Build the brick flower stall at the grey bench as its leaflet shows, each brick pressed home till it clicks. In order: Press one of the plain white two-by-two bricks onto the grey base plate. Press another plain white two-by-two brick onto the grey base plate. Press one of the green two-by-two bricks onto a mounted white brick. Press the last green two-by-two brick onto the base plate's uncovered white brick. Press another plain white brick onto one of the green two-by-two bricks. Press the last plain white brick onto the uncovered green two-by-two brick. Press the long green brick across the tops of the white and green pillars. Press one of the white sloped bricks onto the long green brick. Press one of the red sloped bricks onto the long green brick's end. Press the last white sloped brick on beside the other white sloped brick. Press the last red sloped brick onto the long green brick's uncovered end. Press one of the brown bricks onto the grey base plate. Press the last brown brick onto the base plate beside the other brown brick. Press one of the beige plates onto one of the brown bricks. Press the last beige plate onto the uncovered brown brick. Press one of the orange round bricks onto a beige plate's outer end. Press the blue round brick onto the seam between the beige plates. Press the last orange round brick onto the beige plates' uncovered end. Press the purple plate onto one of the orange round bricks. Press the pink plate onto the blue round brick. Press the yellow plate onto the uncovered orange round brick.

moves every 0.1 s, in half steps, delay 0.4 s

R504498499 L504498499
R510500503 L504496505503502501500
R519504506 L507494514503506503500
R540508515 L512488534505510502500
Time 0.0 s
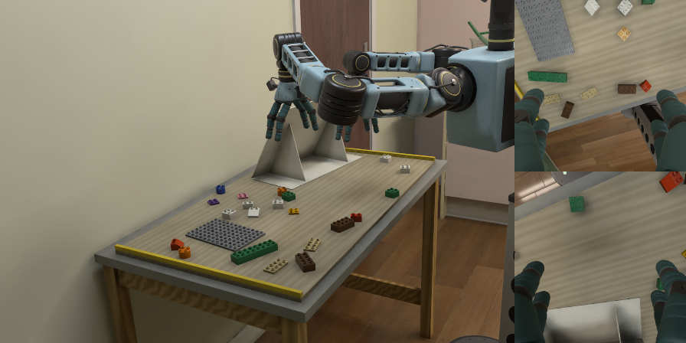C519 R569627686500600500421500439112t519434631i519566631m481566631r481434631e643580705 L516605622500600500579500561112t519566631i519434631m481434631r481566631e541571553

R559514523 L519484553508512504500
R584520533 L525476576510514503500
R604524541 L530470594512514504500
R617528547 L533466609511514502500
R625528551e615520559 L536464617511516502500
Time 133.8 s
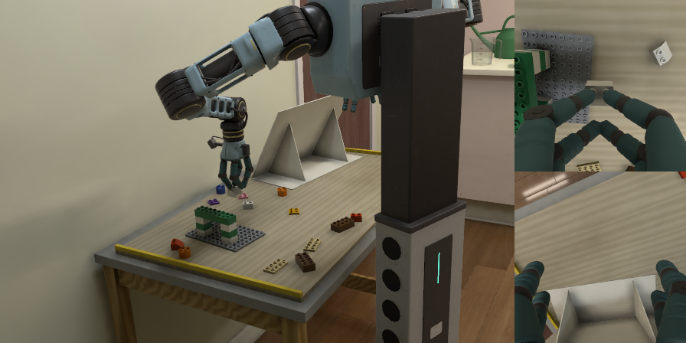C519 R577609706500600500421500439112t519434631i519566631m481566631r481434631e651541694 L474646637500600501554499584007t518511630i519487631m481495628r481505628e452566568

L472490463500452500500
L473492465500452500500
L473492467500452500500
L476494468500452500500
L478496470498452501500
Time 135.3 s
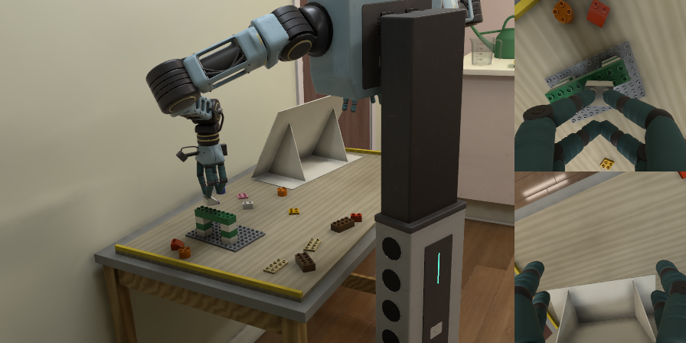C519 R577609706500600500421500439112t519434631i519566631m481566631r481434631e651541694 L459643619500600500452500588007t518511630i519487631m481495628r481505628e452558549

L501504497501476502500
L501502497500488500500
hold
hold
hold
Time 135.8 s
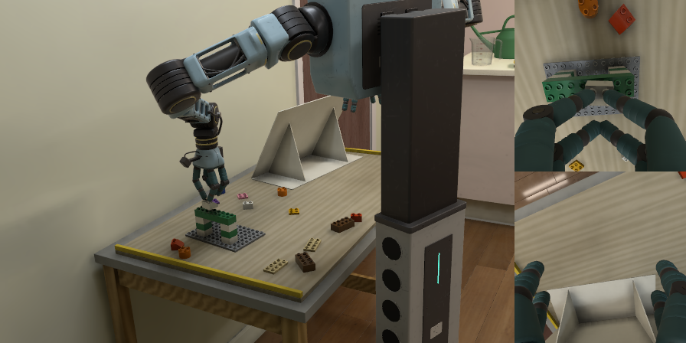C519 R577609706500600500421500439112t519434631i519566631m481566631r481434631e651541694 L458645618500600500426500567007t518511630i519487631m481495628r481505628e452558549

L502508499
L504518501
L501518502500498500500
L497510503
L494506502
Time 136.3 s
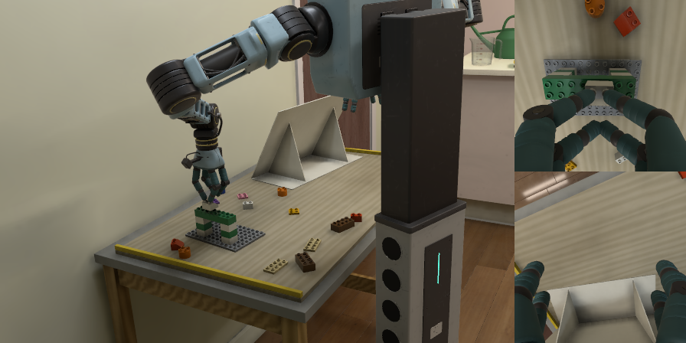C519 R577609706500600500421500439112t519434631i519566631m481566631r481434631e651541694 L458645618500600500423500563007t518511630i519487631m481495628r481505628e452558549

L496504499
L499502498
L505500496
L505504496
L504512499
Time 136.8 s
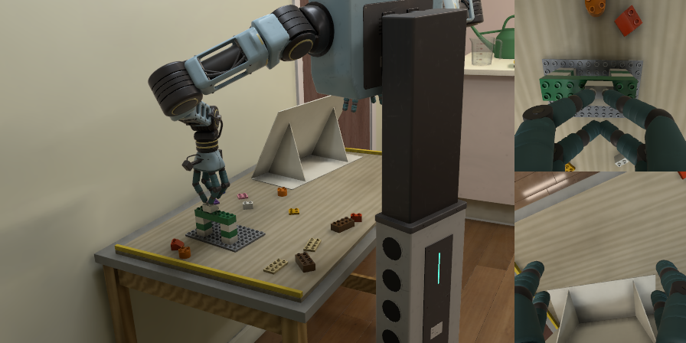C519 R577609706500600500421500439112t519434631i519566631m481566631r481434631e651541694 L458647619500600499422500563007t518511630i519487631m481495628r481505628e452559550

L504518499
L506520500
L506522498
L506524498i500523489m500515492r500485492
Lt500483493i500524488m500517491r500484491
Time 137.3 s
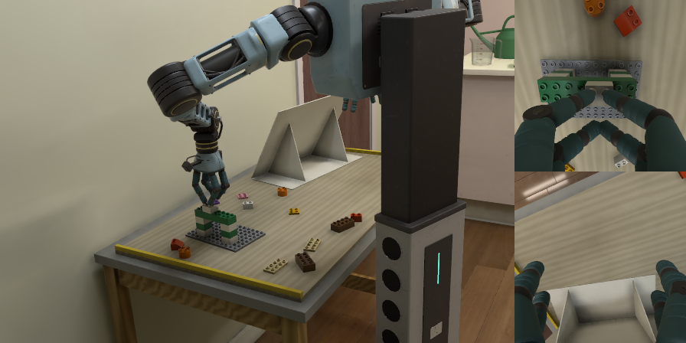C519 R577609706500600500421500439112t519434631i519566631m481566631r481434631e651541694 L458648619499600499422500563007t519511630i519487631m481495628r481505628e452559550

Lt500483492i500525487m500517490r500483490
Lt500482491m500518489r500482489
hold
Li500526486m500519489r500481489
Lt500480491i500527485m500520488r500480488
